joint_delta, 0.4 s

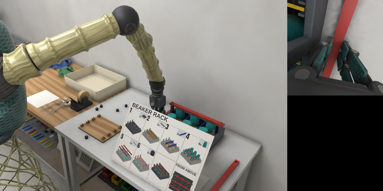R joints 113 14 14 87 -45 -34 19, 819 -260 20, 2 -8 -100, -23 97 -9, 22. Torso joints 775. Camera -37 -1252 926, 52 69 -50, 81 -59 2

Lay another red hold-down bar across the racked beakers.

R514502500508503494498478
